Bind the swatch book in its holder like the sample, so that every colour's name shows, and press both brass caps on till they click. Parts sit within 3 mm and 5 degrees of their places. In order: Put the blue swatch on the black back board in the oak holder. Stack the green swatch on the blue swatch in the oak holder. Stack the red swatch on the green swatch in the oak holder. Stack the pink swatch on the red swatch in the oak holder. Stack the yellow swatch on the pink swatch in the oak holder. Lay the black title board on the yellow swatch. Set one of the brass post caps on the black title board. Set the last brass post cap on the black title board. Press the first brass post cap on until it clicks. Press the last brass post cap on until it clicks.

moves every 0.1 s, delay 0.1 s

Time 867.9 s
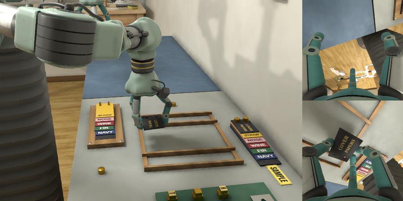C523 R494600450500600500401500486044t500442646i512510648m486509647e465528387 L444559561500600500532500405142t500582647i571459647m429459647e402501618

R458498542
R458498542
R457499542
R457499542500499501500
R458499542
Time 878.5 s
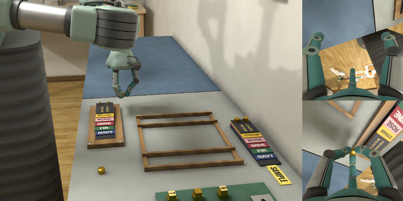C523 R474599497500600500401500484011t500487647i511506647m487507647e480532428 L444559561500600500532500405142t500582647i571459647m429459647e402501618

R471499493500501500500
R485499496
hold
hold
hold
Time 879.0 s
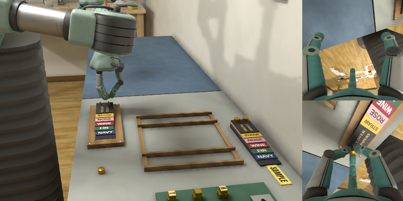C523 R464599495501600500401501485011t500487647i511506647m487507647e480534427 L444559561500600500532500405142t500582647i571459647m429459647e402501618

hold
R501503500
R501507500
R501509499
R500506499
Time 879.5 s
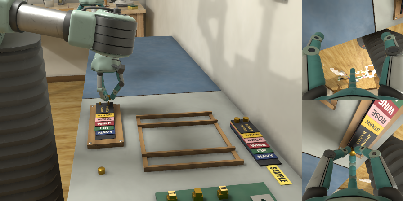C523 R465602495500600500401500485011t500487647i511506647m487507647e479536427 L444559561500600500532500405142t500582647i571459647m429459647e402501618

R499505499m514490491
R499504499
R499504500
R499503500
R499502500
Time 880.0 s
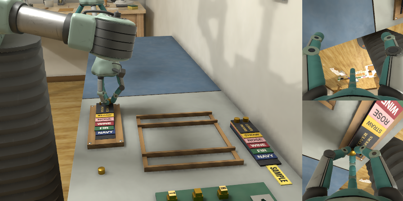C523 R465604495500600500401500485011t500487647i511506646m487507647e479537427 L444559561500600500532500405142t500582647i571459647m429459647e402501618

hold
hold
Rt500509496i490495495m511493494
Rt500503498i497498498m504498498
Rt500499500i501500500m499500500
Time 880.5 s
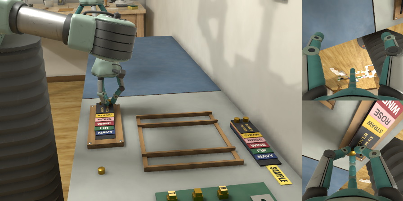C523 R465604495500600500401500485011t500487647i511506647m487507647e479538427 L444559561500600500532500405142t500582647i571459647m429459647e402501618

Rt500498500i502501500m498501500
Rt500497500i503502500m498501500
Rt500496500i504502500m497502500
Rt500492500i507504500m494504500
Rm496503500
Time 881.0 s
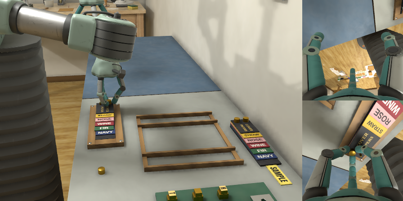C523 R465604495500600500401500485020t500482647i515508647m484509647e479538427 L444559561500600500532500405142t500582647i571459647m429459647e402501618

hold
hold
R499497499
R499489497
R500482492
R501483477
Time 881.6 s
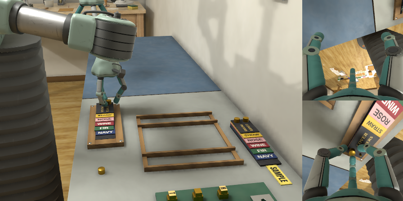C523 R465602494500600500401500485030t500477647i520511647m480511647e479536426 L444559561500600500532500405142t500582647i571459647m429459647e402501618

R501490461500499500500
R502495449500496500500
R502498445500491500500
R503499445500486500500
R503499446500482501500
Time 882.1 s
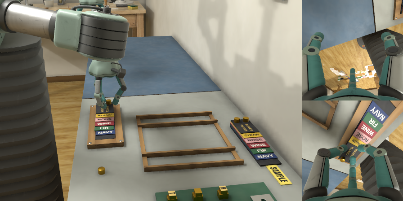C523 R466599475501600500402501478030t500477647i520511647m480512647e474531403 L444559561500600500532500405142t500582647i571459647m429459647e402501618

R503499446500479500500
R503499446500478500500
R502499446499478500500
R502499446499479500500
R502499446500479500500
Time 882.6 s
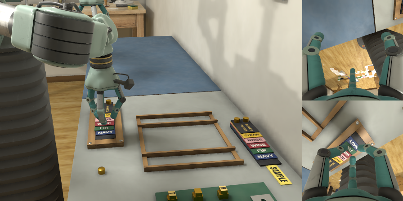C523 R468599452500600501413500450030t500477647i520511647m480512647e462527383 L444559561500600500532500405142t500582647i571459647m429459647e402501618

R502499446500478500500
R503499446500478500500
R503500447499478500500
R502506450499478500500
R501512456500478500500
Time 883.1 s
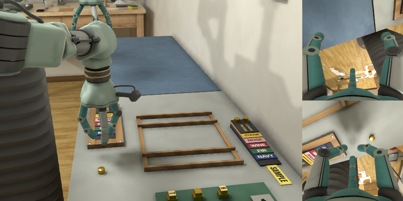C523 R470599427500600501436500424030t500477647i520511647m480512647e442523364 L444559561500600500532500405142t500582647i571459647m429459647e402501618

R501517466500478500500
R501517477500480500500
R500511489499486499500
hold
hold
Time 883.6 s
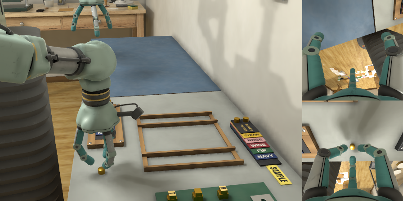C523 R471606412499600500463500407030t500477647i520511647m480512647e432524358 L444559561500600500532500405142t500582647i571459647m429459647e402501618

R499498501500500500500
hold
hold
hold
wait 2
R499498502
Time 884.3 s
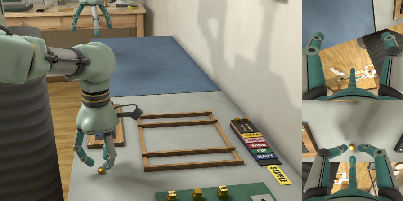C523 R471607412500600500464500407030t500477647i520511647m480512647e432524358 L444559561500600500532500405142t500582647i571459647m429459647e403501618

hold
hold
hold
R499506501
R499513500
R499516500
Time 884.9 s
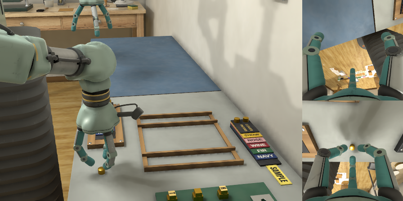C523 R471608412500600500464500407030t500477647i520511647m480512647e433524358 L444559561500600500532500405142t500582647i571459647m429459647e403501618

R499514500
R499508501
hold
hold
R498499500t500505500i496498500m504497500
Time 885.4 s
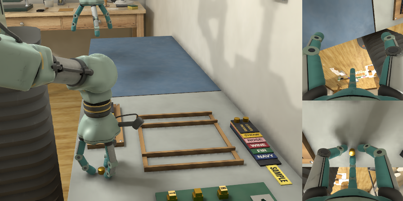C523 R471613412500600500464500407030t500477647i520511647m480512647e435525359 L444559561500600500532500405142t500582647i571459647m429459647e403501618

Rt500506500m505497500
Ri495498500
Rt500506500i495498500m505497500
Rt500506500i495497500m505497500
Rt500506500i496497500m505497500
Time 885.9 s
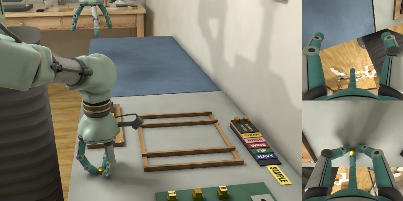C523 R471613412500600500464500407017t500484647i515509647m485508647e434525359 L444559561500600500532500405142t500582647i571459647m429459647e403501618

Rt500500499i495497500m501499500
Rt500503499i498499499m503498499
Rt500507497i493496496m508495496
Rt500512495i489494493m513492493
R500498500t500513494i487492492m516491491
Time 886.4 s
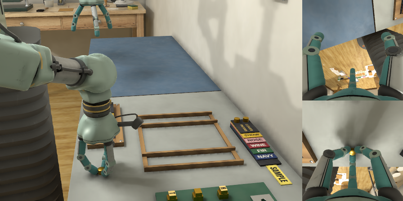C523 R471613412500600500464500407012t500486647i511507646m487508647e434525359 L444559561500600500532500405142t500582647i571459647m429459647e403501618

R500487501
R499474503t500510495i490494494m513491492
R496464514t500508496i492496496m511492494
R494463528m510492494
R492474544e531495517
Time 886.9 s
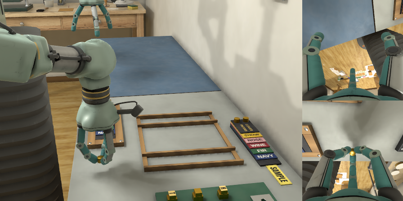C523 R470602416500600500464500407011t500487647i511506646m488508647e434524359 L444559561500600500532500405142t500582647i571459647m429459647e403501618

R491487555e545496528
R490496561
R489499562
R489499562
R489499562
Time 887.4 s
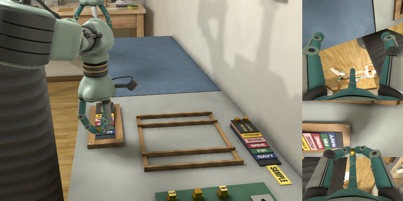C523 R466599443500600500464500407011t500487647i511506646m487508647e456524376 L444559561500600500532500405142t500582647i571459647m429459647e403501617

R488499562
R489498562
R489498562
R489499562
R489499561i492497496m510491494
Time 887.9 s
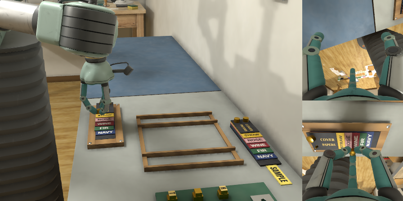C523 R461599472500600500464500407011t500487647i511506646m487508647e475528405 L444559561500600500532500405142t500582647i571459647m429459647e402501617

R490499558
R491499549500501499500
R493499538
R495498521
R498498508501500500500
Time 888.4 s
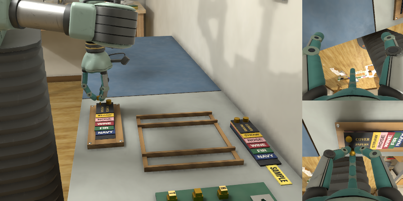C523 R458599493500600499463499407012t500487647i511507646m487507647e480530427 L444559561500600500532500405142t500582647i571459647m429459647e402501618

Rt500510495i491495495m511491493
Rm512491493
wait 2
Rm513491492
R499499499t500510495i490495495
R499500498t500511495i490494495
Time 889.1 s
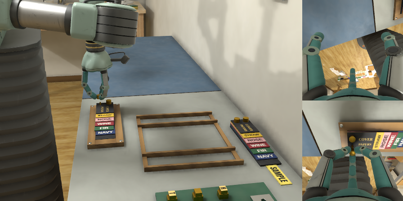C523 R458599494500600500464500407011t500487647i511507646m487507647e480531429 L444559561500600500532500405142t500582647i571459647m429459647e402501618

Rm513490492
Rm514490492
hold
hold
R499502500
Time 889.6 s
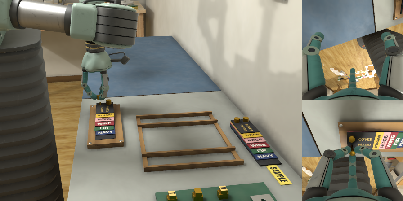C523 R458599494500600500464500407011t500487647i511506646m487507647e480531428 L444559561500600500532500405142t500582647i571459647m429459647e402501618

R499506501
R499508501
R499507500
R499505499
R499504499
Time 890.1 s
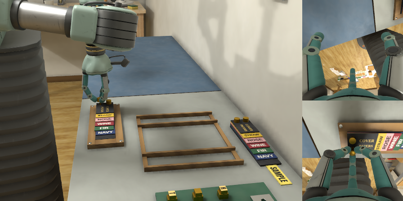C523 R458603494500600500464500407011t500487647i511506646m487507647e480533429 L444559561500600500532500405142t500582647i571459647m429459647e402501618

R499504500
R499504499
hold
Rt499509496i492497497m510492494
hold
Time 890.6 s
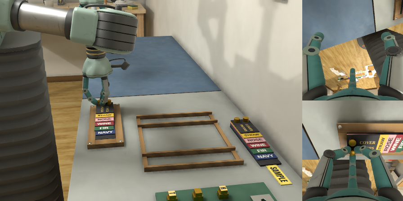C523 R458604494500600500464500407011t500487647i511506646m488507647e480534429 L444559561500600500532500405142t500582647i571459647m429459647e402501618

Ri492497496
hold
Rt500507497i494497497m508494496
Rt500502499i498499499m503498499
Rt500499500i501500500m499500500
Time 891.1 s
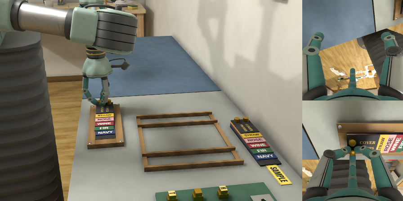C523 R458604494500600500464500407012t500486647i512507646m487507647e480534429 L444559561500600500532500405142t500582647i571459647m429459647e402501618

Rt500498500i502501500m498501500
R499500500t500497500i503502500m497501500
Rt500496500i503503500m496502500
R499499500t500495499i504503500
Rt500495499m498502499
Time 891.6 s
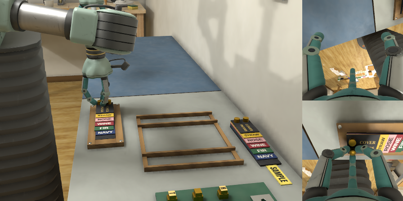C523 R458605494500600500464500407018t500483647i515508647m485509647e480534429 L444559561500600500532500405142t500582647i571459647m429459647e402501618

Rm499501499
Rt500499500
R499498499t500501500
R499494499
R499488499
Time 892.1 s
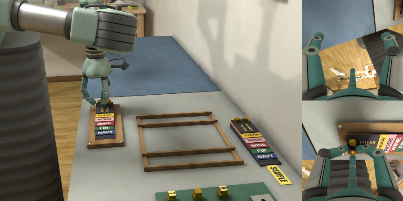C523 R457604494500600500464500407025t500479646i518510647m483510646e480534429 L444559561500600500532500405142t500582647i571459647m429459647e402501618

R499485500
R499485500
R499490499
hold
hold
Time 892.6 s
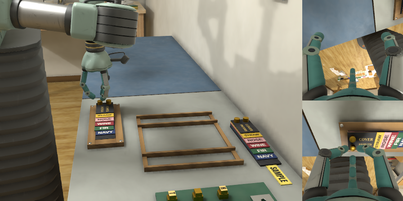C523 R457599494500600500464500407025t500480646i518510647m482510646e480531429 L444559561500600500532500405142t500582647i571459647m429459647e402501618

hold
R503499500500507500500t500504500i495497500m504498500
R506499500500514500500
R509499500500519500500t500504500m504498500
R510499500500520500500t500504500i495497500m504497500
R511499500500520500500t500504500i495497500m504497500
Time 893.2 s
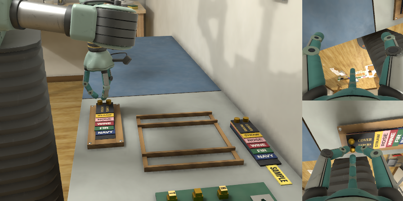C523 R460599494500600500451500413017t500483646i514508647m486509646e480532428 L444559561500600500532500405142t500582647i571459647m429459647e402501618

R510499501500520500500t500504500i495497500m504497500
R508499501500520500500t500504500i495497499m504497500
R505499500500519500500t500504500i495497499m504498500
R503500499500513500500t500504500i495497500m504498500
R501502499t500504500m505498500
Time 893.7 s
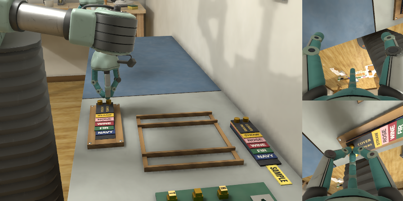C523 R464599495500600500424500435002t500490646i506504646m491505647e480535427 L444559561500600500532500405142t500582647i571459647m429459647e402501618

R499503499t500505500m505497500
R499504500t500504500i498499499m503499499
R499505500t500505498i493496496m507496496
R499506500t500505497m507496496
R499508499
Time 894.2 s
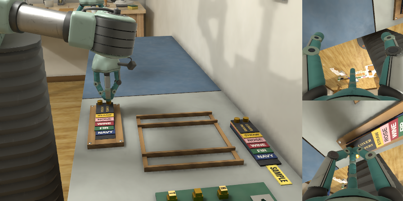C523 R465601495500600500422500437000t500492647i506504648m493504648e480536427 L444559561500600500532500405142t500582647i571459647m429459647e402501618

R499511499
R499514499
R500516499t500514493i481490488m518490489
Rt500523485i471484476m528484477
Rt500527481i466481469m533481470
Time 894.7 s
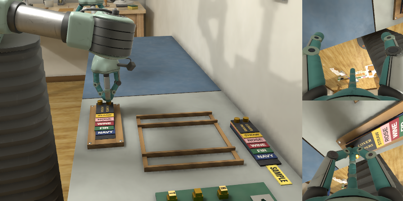C523 R464601495500600500422500437000t500492647i507503647m493504647e479536427 L444559561500600500532500405142t500582647i571459647m429459647e403501617

Rt500526482
R500515499i467481471
hold
R500513499m533482471
R500506499
R499497499
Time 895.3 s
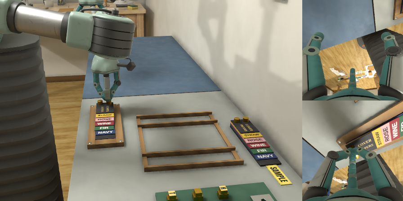C523 R464601495500600500422500437000t500495646i505503646m494503646e479536427 L444559561500600500532500405142t500582647i571459647m429459647e403502617

R492493498
R485490497
R480493496
R481498496
R487503497
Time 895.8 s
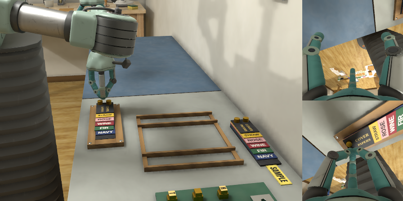C523 R459599494500600500422500437000t500495646i505503647m495503646e480536427 L444559561500600500532500405142t500582647i571459647m429459647e402501618

R495505499
R499506500
R500507500t500519488i474485478m526485479
R499507499t500513492i481489486m519490487
R499510499t500506496i489494493m511494493
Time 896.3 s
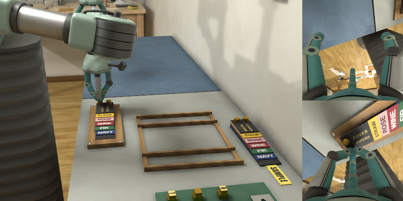C523 R457601494500600500422500437000t500494646i505503647m495503646e479537427 L444559561500600500532500405142t500582647i571459647m429459647e402501618

R499512499
R500515499t500517490i477487483m522488484
Rt500525483i468482472m531482473
hold
Rt500525483
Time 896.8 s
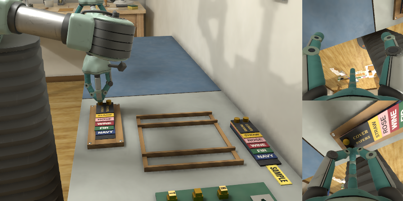C523 R457602494500600500422501437000t500494645i505503646m495503645e479537427 L444559561500600500532500405142t500582647i571459647m429459647e403501617

Rt500525483
hold
R499513499
R499505499
R499494499
R499480499i468481472
R499467499m531482472
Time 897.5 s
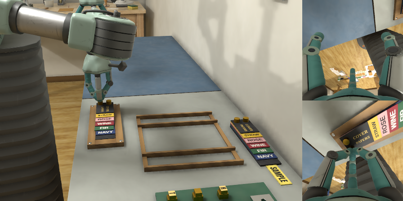C523 R458599494499600500422499437000t500494645i505503646m495503646e480536428 L445559561500600500532500405142t500582647i571459647m429459647e403501617

R498465499i468482471
R498471499
R499483499
hold
hold
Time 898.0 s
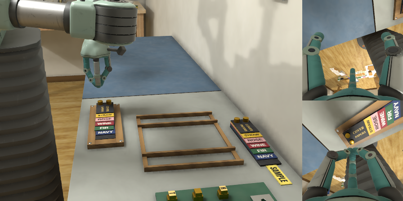C523 R457589494500600500422500437000t500494645i505503646m495503646e481529428 L444559561500600500532500405142t500582647i571459647m429459647e402501618

R499499500t500520488i474485479m526486480
Rt500513492i481490486m519490487
R498498499t500509495i485493491m514493491
R499492499t500499497i495499495m504498495
R499486499t500482500i515510500m485509500
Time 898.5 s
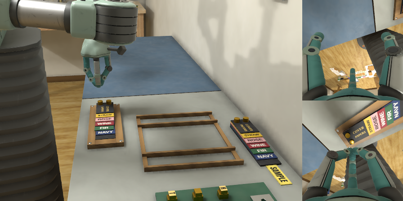C523 R457588494500600500422500437000t500493646i505503647m494503647e481529428 L444559561500600500532500405142t500582647i571459647m429459647e402501618

R499478500t500471500i524515500m472516500
R499472500i527516502m473516502
R499469500t500482501i520511501m481511501
R499470499i510506500m492505500
R499475499t500497500i504502499
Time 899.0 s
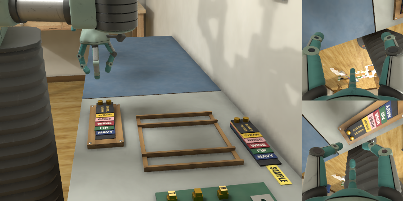C523 R457576494500600500422500437061t500462646i533520647m466519647e481520428 L444559561500600500532500405142t500582647i571459647m429459647e402501618

R499480499
R499488499m501500500
Ri500499500
Rt500501500i499499500
hold
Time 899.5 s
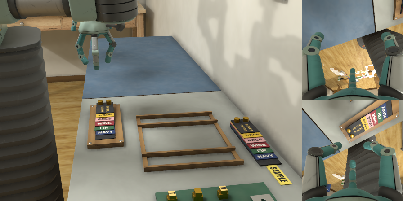C523 R458571494500600500422500437062t500461646i534520646m466520647e481517428 L444559561500600500532500405142t500582647i571459647m429459647e402501618

hold
hold
hold
hold
hold
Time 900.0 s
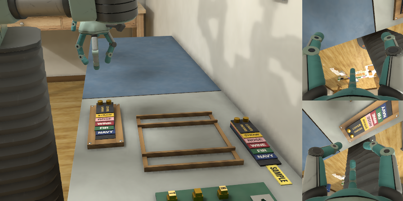C523 R458571494500600500422500437060t500462646i533519646m467519647e481517428 L444559561500600500532500405142t500582647i571459647m429459647e402501618

hold
hold
hold
hold
hold
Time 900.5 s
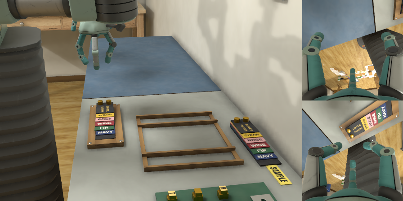C523 R458571494500600500422500437060t500462646i533519646m467519647e481517428 L444559561500600500532500405142t500582647i571459647m429459647e402501618

done
